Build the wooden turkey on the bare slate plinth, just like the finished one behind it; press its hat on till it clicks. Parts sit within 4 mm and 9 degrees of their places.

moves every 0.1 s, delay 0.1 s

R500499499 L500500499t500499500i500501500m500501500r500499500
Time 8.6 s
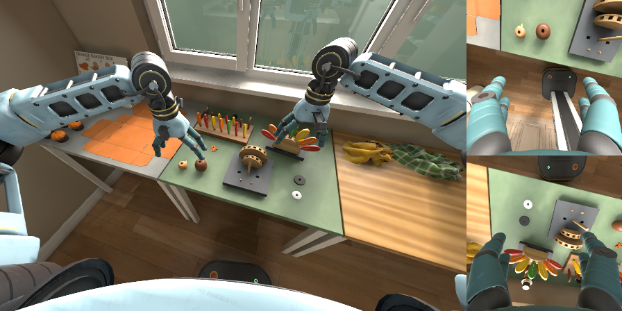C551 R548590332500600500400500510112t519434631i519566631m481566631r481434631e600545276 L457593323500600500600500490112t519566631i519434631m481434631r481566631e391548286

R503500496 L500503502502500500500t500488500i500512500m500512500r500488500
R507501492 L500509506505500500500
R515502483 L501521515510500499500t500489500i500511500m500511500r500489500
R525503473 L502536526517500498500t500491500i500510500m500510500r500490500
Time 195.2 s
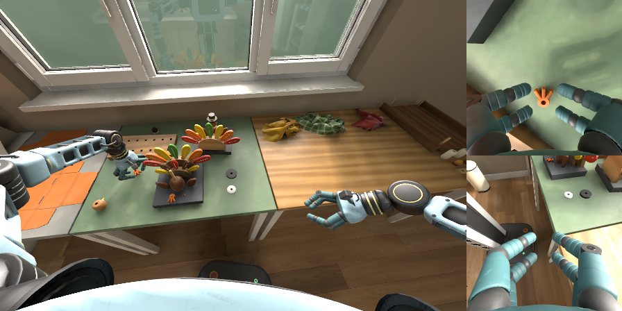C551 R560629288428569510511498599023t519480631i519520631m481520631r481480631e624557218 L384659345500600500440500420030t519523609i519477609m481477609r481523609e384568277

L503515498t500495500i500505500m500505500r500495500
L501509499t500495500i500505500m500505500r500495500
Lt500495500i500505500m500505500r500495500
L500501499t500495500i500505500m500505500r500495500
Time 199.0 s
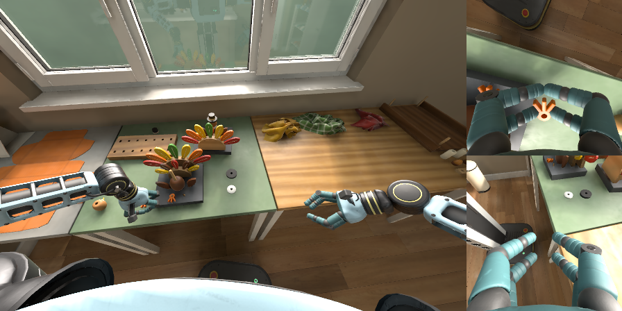C551 R560629289428569510511498599023t519480631i519520631m481520631r481480631e624557219 L417651301500600500406500465000t519506609i519492608m481485609r481515609e371559250

L579493521500519500500t500499499i500502499m500503499r500497499e529517568
L567496519500516500500t500497498i500505497m500506497r500494497e531515559
L549501514500511499500i500504497m500505497r500495497e526511543
L532505509500507499500t500499500i500501500m500502499r500499499
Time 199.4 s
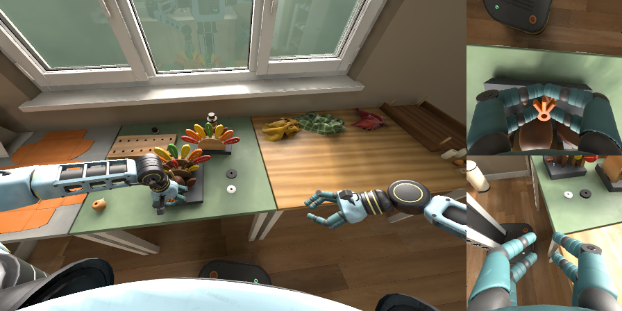C551 R560628288428569510511498599023t519480631i519520631m481520631r481480631e624557218 L442650307500600499401499486000t519506608i519494608m481485609r481515609e381565273

L516507504r500499499
L507507502
L502505500t500500499i500501499
L500504500
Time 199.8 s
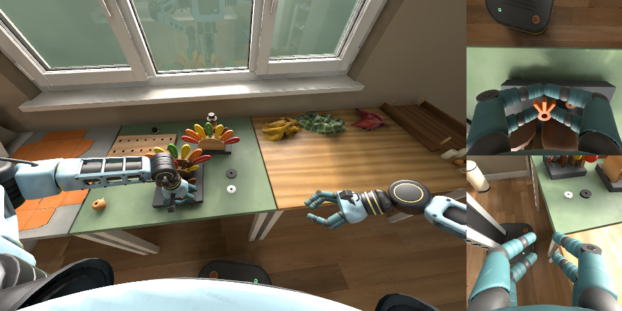C551 R560628288428569510511498599023t519480631i519520631m481520631r481480631e624557218 L447651308500600499401500488000t519506609i519493609m481485609r481516609e383566277

hold
Lt500499500
hold
hold
L499502498500501500500
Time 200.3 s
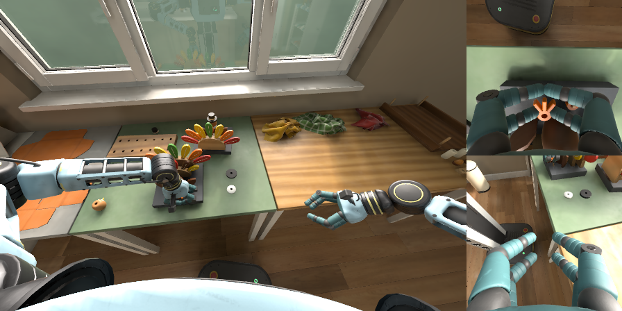C551 R560628288428569510511498599023t519480631i519520631m481520631r481480631e624557218 L447652308500600499401500488000t519506609i519493608m481485609r481516609e384567277

L499504498500501501500
L499505498
L499506499
L499508499
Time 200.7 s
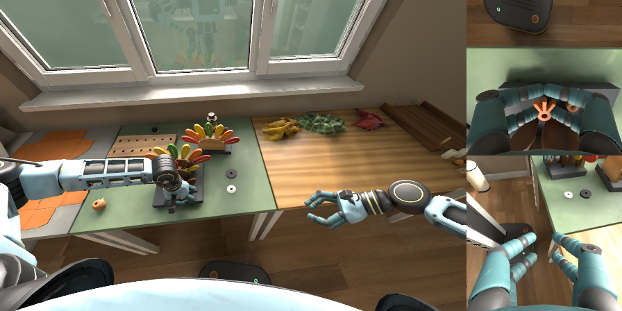C551 R560628288428569510511498599023t519480631i519520631m481520631r481480631e624557218 L447653308499600499401499489000t519506609i519493608m481485609r481516609e384567277

L499509499
L499510499
L499509499
L500507499
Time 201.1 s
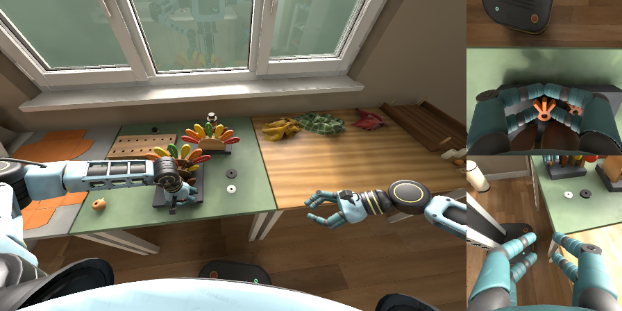C551 R560628288428569510511498599023t519480631i519520631m481520631r481480631e624557218 L446656308499600499401499489000t519506609i519493608m481485609r481516609e385568278

hold
hold
hold
hold
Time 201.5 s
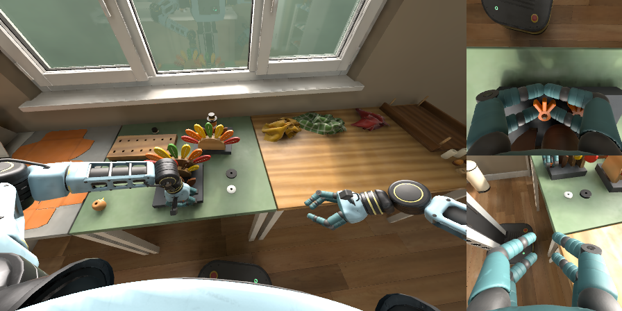C551 R560628288428569510511498599023t519480631i519520631m481520631r481480631e624557218 L447658308499600499401499489000t519506609i519493608m481485609r481516609e385569278

hold
L499499500
Lt500501500i500499500m500501499r500499499
Lt500507501i500493501m500498500r500501500
L500498499t500512501i500489501m500496501r500503501
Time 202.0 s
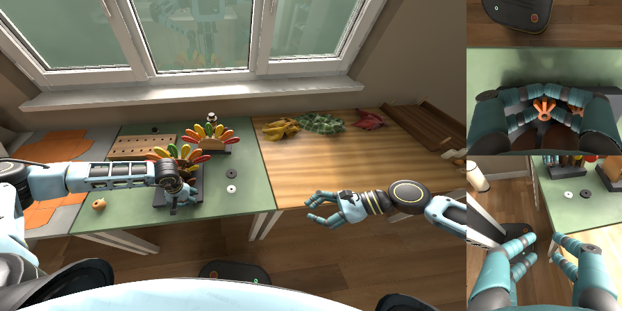C551 R560628288428569510511498599023t519480631i519520631m481520631r481480631e624557218 L446657308499600499401499489001t519508609i519491608m481484609r481516609e385569278

L500494499t500511500i500489500m500496500r500503500
L500489499i500493500m500497500
L500480499
L500474499
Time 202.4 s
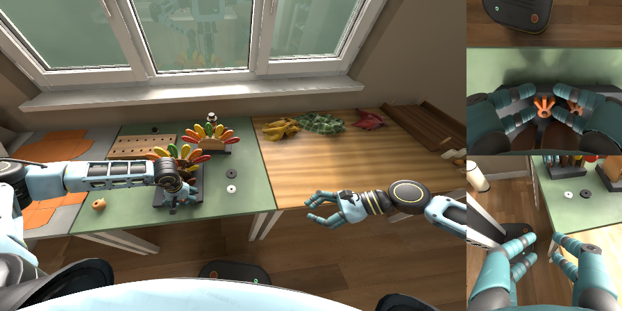C551 R560628288428569510511498599023t519480631i519520631m481520631r481480631e624557218 L447655308499600499401499489022t519519609i519481609m481481609r481519609e385569278

L499474499
L500479499
L499488499
hold
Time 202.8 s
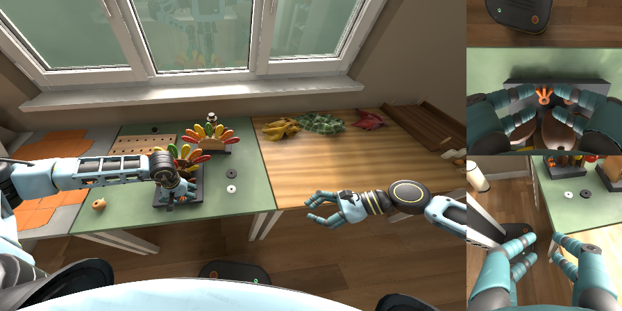C551 R560628288428569510511498599023t519480631i519520631m481520631r481480631e624557218 L447648308499600500401499489023t519519609i519481609m481480609r481519609e383566276

hold
hold
hold
L500491499t500506501i500494501m500494501r500506501
L500481500500501500500
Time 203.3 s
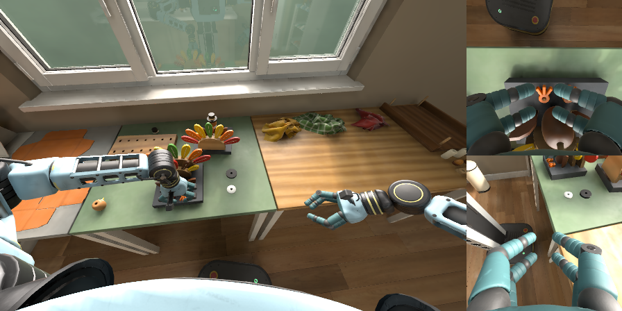C551 R560628288428569510511498599023t519480631i519520631m481520631r481480631e624557218 L446647308499600499401499489023t519520609i519480609m481480609r481520609e383566276

L501462502
L503446504500502500500e497481499
L508437511500502500500i500499500e501479505
L513439519500503500500e507480513
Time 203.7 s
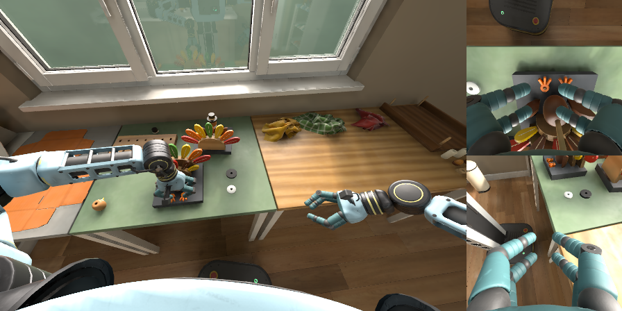C551 R560628288428569510511498599023t519480631i519520631m481520631r481480631e624557218 L447636309499600500400499490034t519525610i519475610m481475610r481525610e382563275

L522459532500503500500e520489527
L529484542500504500500e531497537
L539513548500504500500e543506545
L547533548501504499500
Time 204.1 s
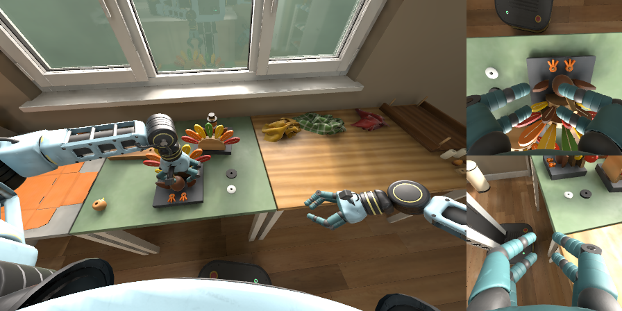C551 R560629288428569510511498599023t519480631i519520631m481520631r481480631e624557219 L454624319499600499400499494035t519525610i519475610m481475610r481525610e386559281

L557547537501504499500
L565553522501504499500
L570554503502504499500
L570552490502504499500
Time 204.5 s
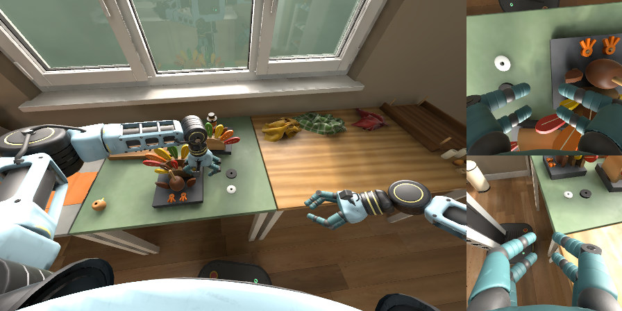C551 R560628288428569510511498599023t519480631i519520631m481520631r481480631e624557218 L471638330499600499400499498035t519525610i519475610m481475610r481525610e402564295

L563547482502504499500
L553541481
L538532485
L525524489501501499500
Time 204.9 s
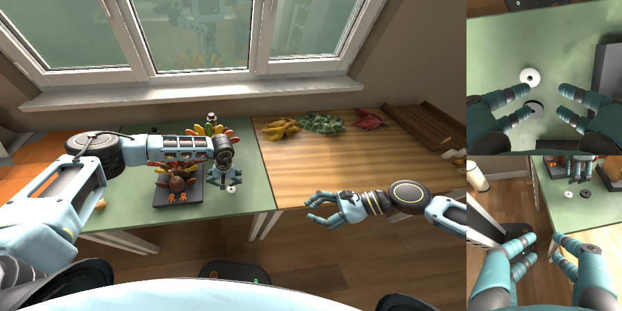C551 R560628288428569510511498599023t519480631i519520631m481520631r481480631e623557218 L489652326499600499400499502035t519525610i519475610m481475610r481525610e420572300

L512517494501501499500
L505511497
hold
L500503499
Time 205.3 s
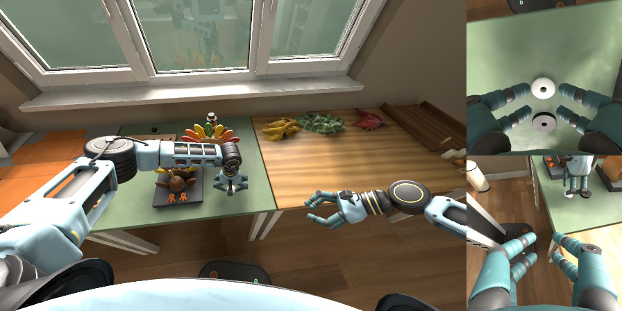C551 R560628288428569510511498599023t519480631i519520631m481520631r481480631e624557218 L494657324500600500400500503035t519525610i519475610m481475610r481525610e426577301

L499502499
hold
hold
hold
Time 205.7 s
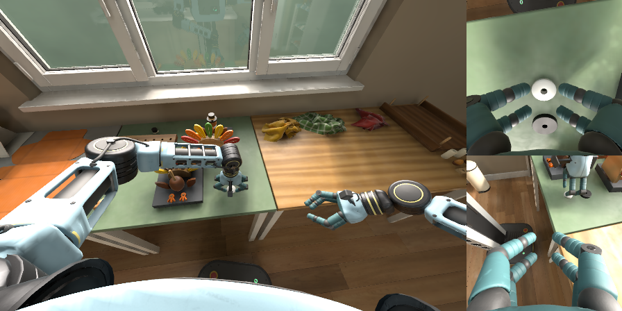C551 R560628288428568510511498599023t519480631i519520631m481520631r481480631e624557218 L494658324500600500400500503035t519525610i519475610m481475610r481525610e426577301

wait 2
L500507499t500496499i500504499m500504499r500496499
L500513499
L500517499t500496499i500504499m500504499r500496499
L500514499t500495500i500505500m500505500r500495500
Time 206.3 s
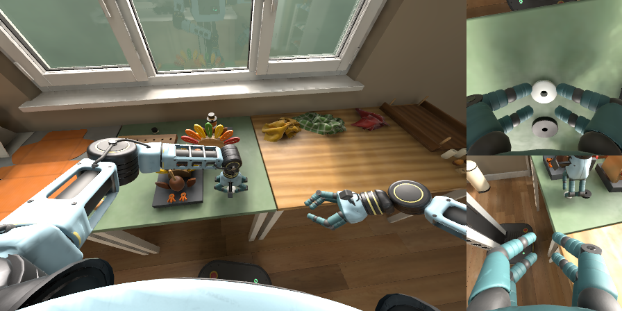C551 R560628288428569510511498599023t519480631i519520631m481520631r481480631e624557218 L495660324500600500400500503028t519522609i519478609m481478609r481522609e426578300

L499509498t500495500i500505500m500505500r500495500
L499504498500500500500t500495500i500505500m500505500r500495500
L499501499t500495500i500505500m500505500r500495500
Lt500501500i500499500m500505500r500500501
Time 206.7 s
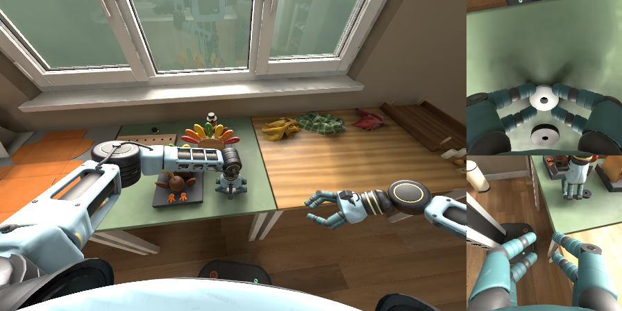C551 R560628288428569510511498599023t519480631i519520631m481520631r481480631e624557218 L495663324500600500400500503018t519516609i519482609m481483609r481517609e427579300

Lt500499499i500502499m500502499r500498499
Lt500498498i500505497m500503497r500496497
Li500505497
hold
Li500503498
hold
L499498499
L499494499
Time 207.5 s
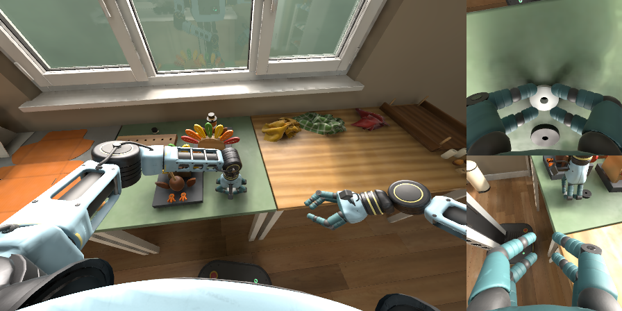C551 R560628288428568510511498599023t519480631i519520631m481520631r481480631e624557218 L495663324500600500400500503017t519516609i519483608m481484608r481516608e427580300

L499489499
L499486499t500497498i500504498m500503498
L499488499m500504498r500496498
hold
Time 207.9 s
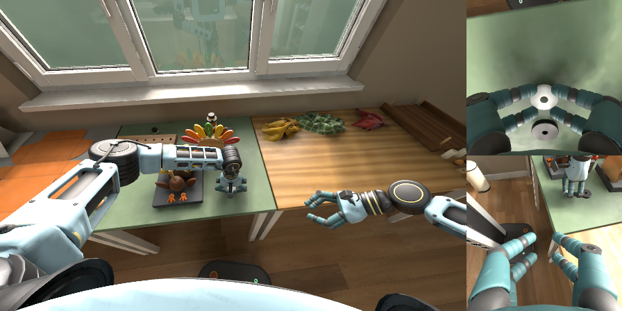C551 R560628288428568510511498599023t519480631i519520631m481520631r481480631e624557218 L495660324500600500400500503016t519516608i519484608m481484608r481516608e427578300

hold
hold
hold
L495494500e497494501
L488487500e489489501
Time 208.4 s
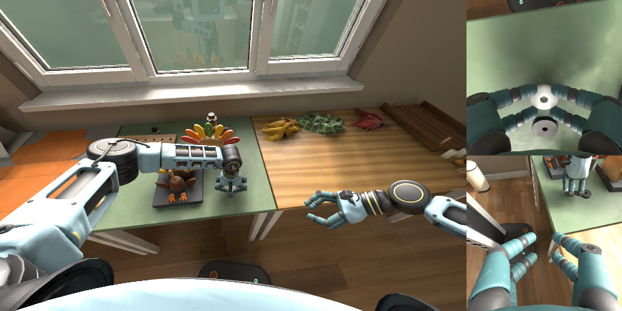C551 R560628288428569510511498599023t519480631i519520631m481520631r481480631e624557218 L495659324500600500400500503016t519516608i519484608m481484609r481516608e426578300

L472476500
L456466500
L440457500501501500500
L431451499i500505497m500505497r500495497
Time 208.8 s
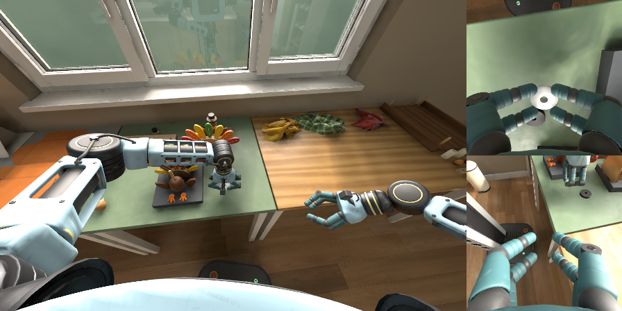C551 R560629288428568510511498599023t519480631i519520631m481520631r481480631e623557218 L486652324500600501400500503016t519516608i519484608m481484609r481516608e419574300

L426448499501502500500t500496498i500506497m500506496r500494496
L424447499500502500500m500507496
L424447499500502500500
L426448499
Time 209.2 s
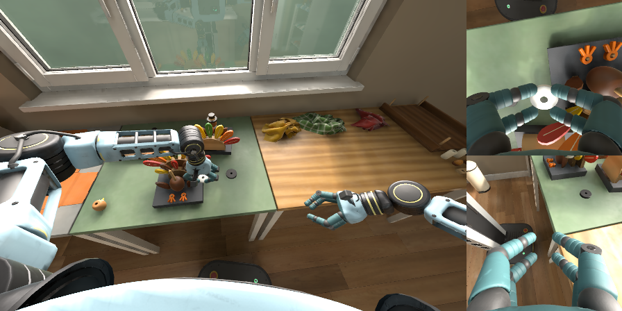C551 R560629288428568510511498599023t519480631i519520631m481520631r481480631e624557218 L464637324501600502400501504016t519516608i519484609m481484609r481516608e399565292

L433455499500502500500
L442463499
L457477499
L470489499
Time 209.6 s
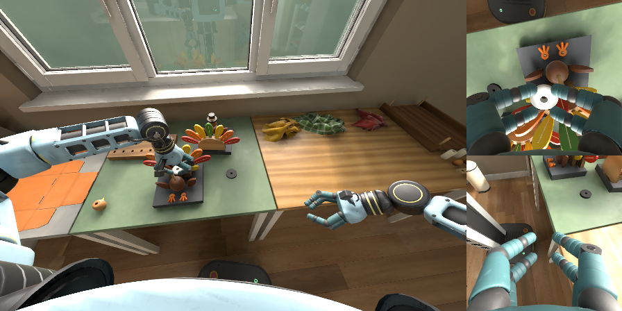C551 R560629288428568510511498599023t519480631i519520631m481520631r481480631e624557218 L444623325502600503400502506016t519516608i519484609m481484609r481516608e384558279

L483498500
L491502500t500498499i500504497m500504497r500496497
L497503499500500501500
L499503499
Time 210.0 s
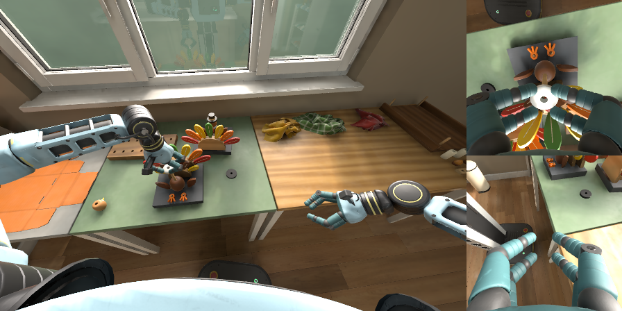C551 R560629288428569510511498599023t519480631i519520631m481520631r481480631e624557218 L439622325501600502400501506016t519516608i519484609m481484609r481516608e380558274

Li500504498r500496498
hold
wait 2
L500502499
L500504499
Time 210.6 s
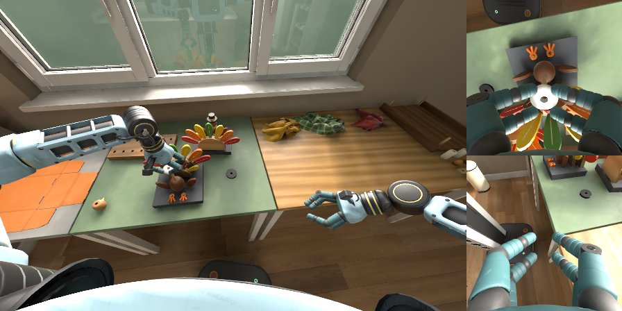C551 R560629288428569510511498599023t519480631i519520631m481520631r481480631e624557218 L439623325501600502400501506016t519516608i519484608m481484608r481516608e380558274

L500506499
L500506499
L500508499500500499500
L500510498
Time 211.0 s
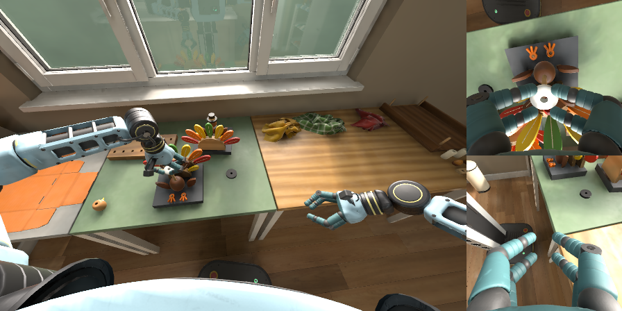C551 R560629288428569510511498599023t519480631i519520631m481520631r481480631e624557218 L439624325501600502400501507016t519516608i519484608m481484608r481516608e381558274

L499514498e501499502
L499519499i500505497m500505497r500495497e502501503
L499525500i500504498m500504498r500496498
L500530500
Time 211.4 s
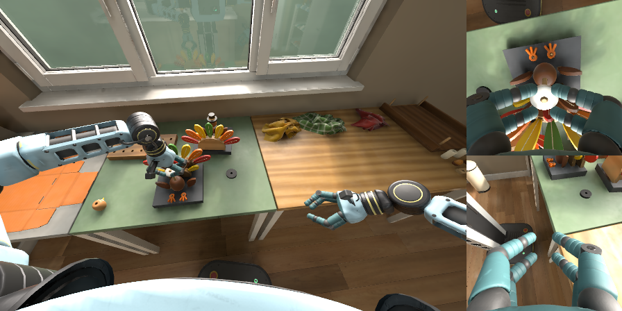C551 R560628288428569510511498599023t519480631i519520631m481520631r481480631e624557218 L439628325502600502400501507016t519516608i519484608m481484608r481516608e381558275

L499531499
L500529499
L500523499
L500516499
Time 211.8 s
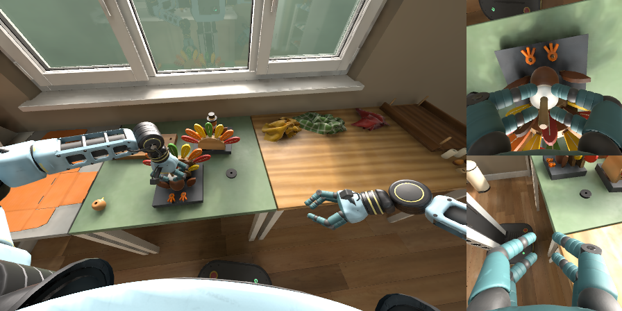C551 R560628288428569510511498599023t519480631i519520631m481520631r481480631e624557218 L439637325502600502400501507016t519516608i519484609m481484608r481516608e382560276

L499510499
hold
hold
Lt500497499i500505497m500505497r500495497
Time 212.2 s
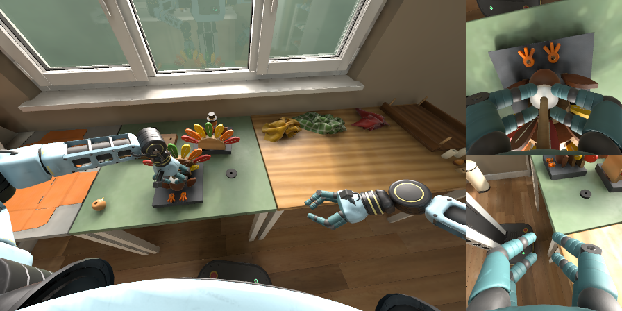C551 R560628288428569510511498599023t519480631i519520631m481520631r481480631e624557218 L439641325502600502400501507016t519516608i519484608m481484608r481516608e382561276

Lm500506497
Lt500496498i500506496m500506496r500494496
Lt500497498i500505497m500505497r500495497
Lt500499499i500502499m500502499r500498499
L500501499t500501500i500499500m500499500r500501500
L500500499t500503500i500497500m500496500r500504500
L500499499t500506500i500494500m500494500r500506500
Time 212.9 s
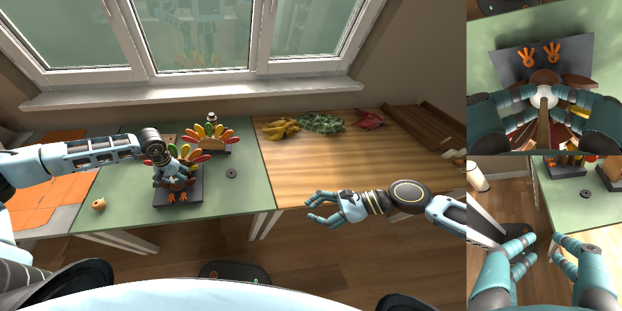C551 R560628288428569510511498599023t519480631i519520631m481520631r481480631e624557218 L439641325502600502400501507016t519516608i519484608m481484608r481516608e382562277

L500493499t500512503i500488503m500489503r500511503
L499484499t500509503i500491503m500492503
L499467499t500505503r500506503
L499453499
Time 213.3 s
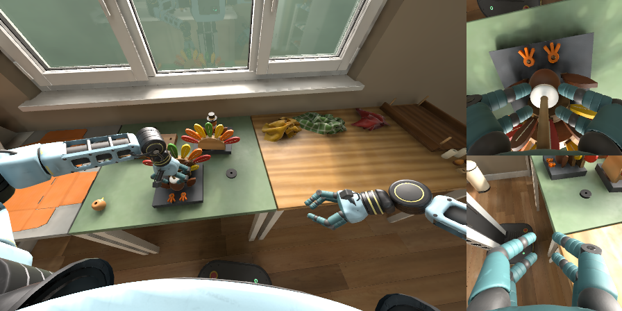C551 R560628288428569510511498599023t519480631i519520631m481520631r481480631e624557218 L439639325502600502400502506036t519526610i519474610m481475610r481525610e382561276

L498445499500499500500i500499501
L493447497
L480460494500498501500
L465475490499497501500
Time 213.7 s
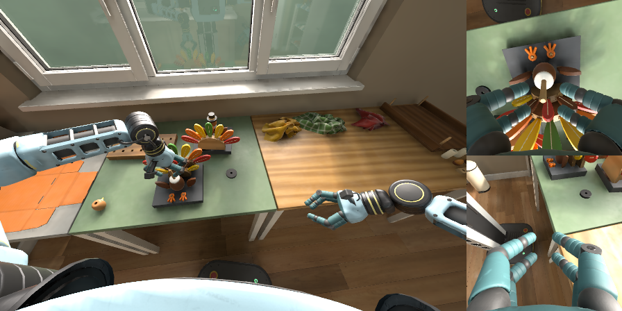C551 R560628288428569510511498599023t519480631i519520631m481520631r481480631e624557218 L438625325502600503400502506039t519527612i519473612m481473611r481527612e380557273

L446494486499496500500
L432510482499495500500
L424522479499495500500
L422529478499495501500
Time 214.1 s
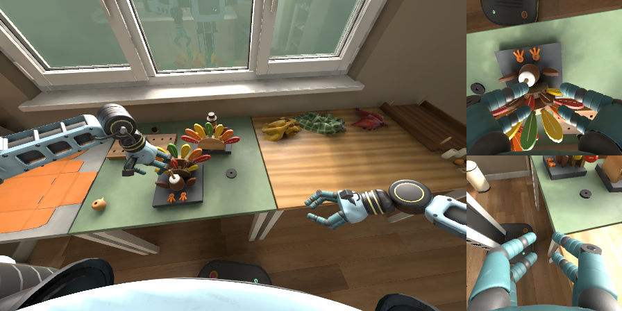C551 R560628288428568510511498599023t519480631i519520631m481520631r481480631e624557218 L425620321502600502400502502039t519527612i519473612m481473611r481527612e374556262

L422534478499495501500
L422536479499495501500
L422537479500495501500
L422537479500495501500
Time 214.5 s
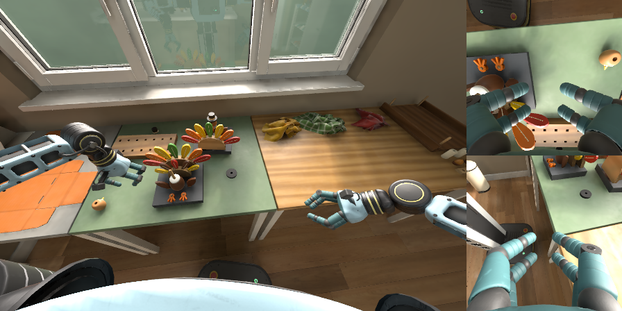C551 R560628288428569510511498599023t519480631i519520631m481520631r481480631e624557218 L398631315502600501400502496039t519527612i519473612m481473611r481527612e370556244

L424536479500495502500
L427535480500495502500
L435533482
L446529485500497501500
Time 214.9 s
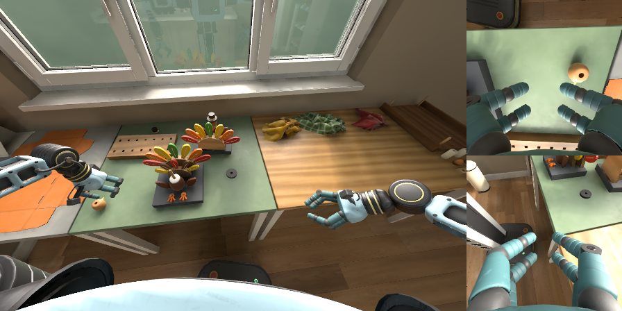C551 R561628289428569510511498599023t519480631i519520631m481520631r481480631e624557218 L377641309501600500400501492039t519527612i519473612m481473611r481527612e370555239

L462524489500498501500
L476518493
L488512496
L495508498
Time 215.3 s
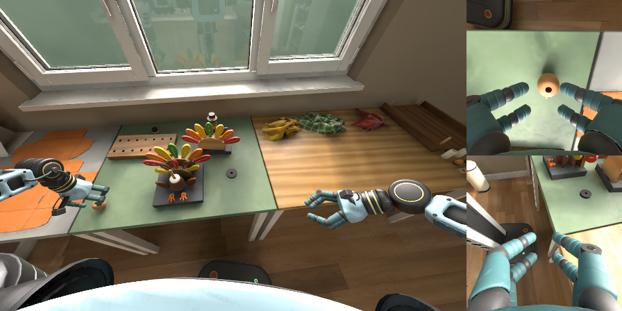C551 R561628289428569510511498599023t519480631i519520631m481520631r481480631e624557218 L363650306501600500401501489039t519527612i519473612m481473611r481527612e370556240

L498505499
L500503499
hold
L501501499
